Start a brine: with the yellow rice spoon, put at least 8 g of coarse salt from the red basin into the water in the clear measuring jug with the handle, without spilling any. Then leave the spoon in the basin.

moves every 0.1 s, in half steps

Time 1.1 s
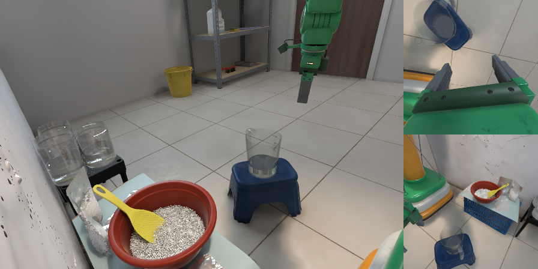C527 R577565424496599510543493590094e581431406

hold
R492500496
R481500489500498503500
R465500479501498504500
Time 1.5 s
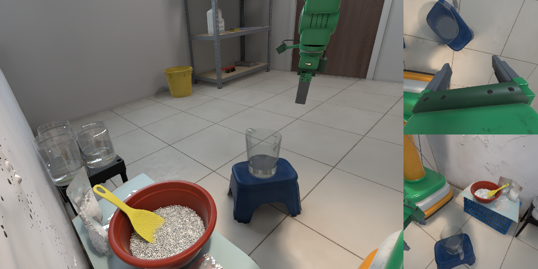C527 R574565423494599510543494590094e580431405

R448502467499498506500
R435504460499496508500e457506462
R431504455501496507500e456506458
R430504453501496507500e455506456
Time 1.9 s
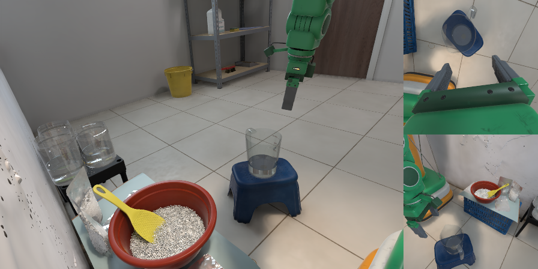C527 R559565414488599510541496591094e571432397

R422504450499496508500e450506453
R414504446500494510500e443508451
R408504442499494511500e443508451
R407502441499494511500e445506459
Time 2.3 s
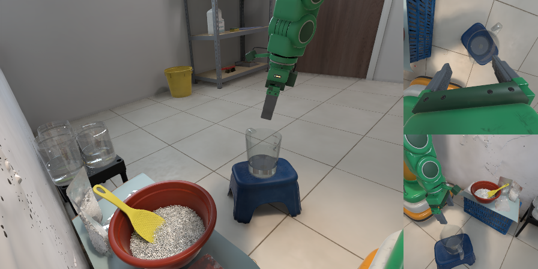C527 R540566402480598508537499593094e559434387

R406502439499494511500e445506467
R407504441499494511500e445508469
R408504442499494511500e444510471
R408502442499494511460e441508468
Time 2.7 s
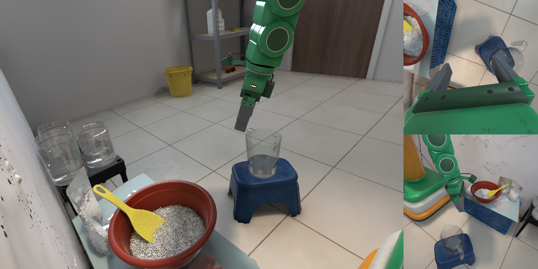C527 R519567389472596507533503594094e546435379

R407502441499494511460e440510466
R407502441499494511460e437510468
R406502439499494511473e435512473
R406502439498494514500e433512474
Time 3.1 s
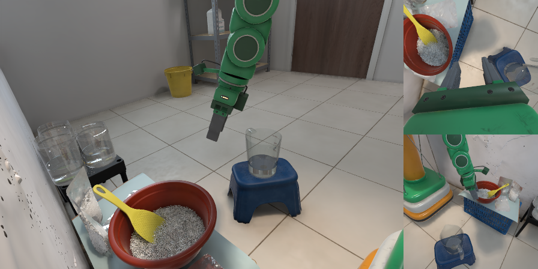C527 R498568375464593505528506596050e531437372

R407502441497494512500e432512475
R410502444499494511500e428512470
R407502444500492513500
R406504442497492512500
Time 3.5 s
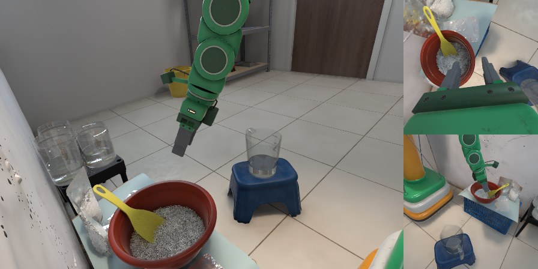C527 R478569362457590502523509597050e515440364

R410506444497494512500
R412510447499494511500
R415516450499494508500
R417522453499494508500
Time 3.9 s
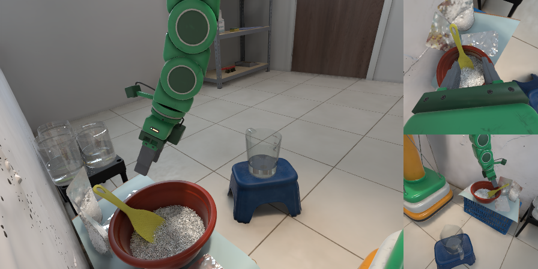C527 R459572351451587499517511598050e498445352

R426528462499496508500
R435532470499498508500
R454530480
R473524491
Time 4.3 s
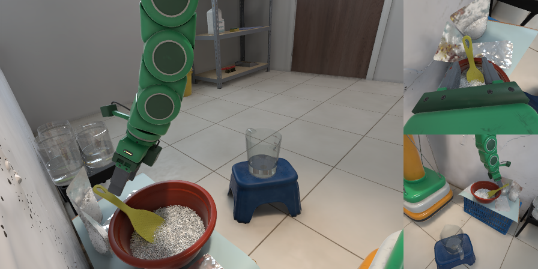C527 R446579346447585497515512598050e487454342

R488512497
hold
R501500502
hold
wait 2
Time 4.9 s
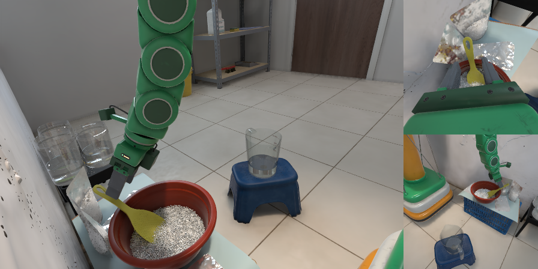C527 R445580346447585498516512598050e486455341

R497508500
R494516499500500497483
R492524499501500494500
R488530497501502494500
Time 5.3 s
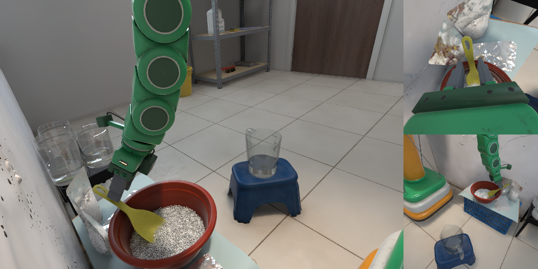C527 R444584345449586498516512598033e484458339

R486532498
R485528497
R487520500
R492514499
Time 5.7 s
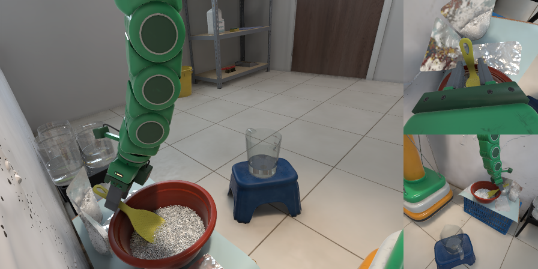C527 R441590345450587498517512598033e482465337

R497508500
hold
R502500499500500500467
hold
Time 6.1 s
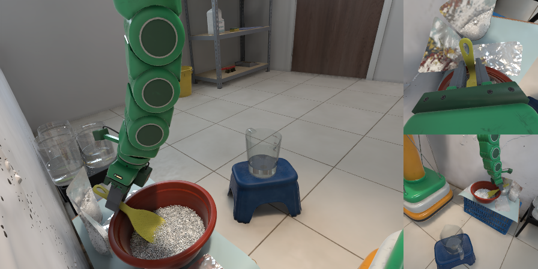C527 R440591345450587498517512598020e482466337

hold
hold
hold
hold
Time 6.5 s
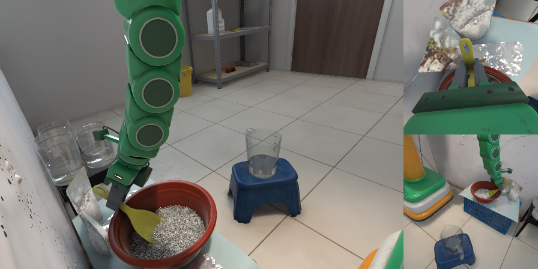C527 R440591345450587498517512598019e482466336

hold
hold
hold
hold
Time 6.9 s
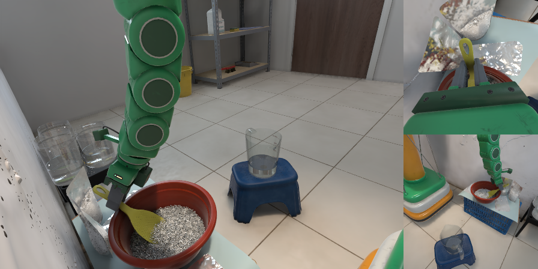C527 R440591345450587498517512598019e482466336

hold
hold
R504500499499500496500
R509500498498498494500
R513500497495498494500
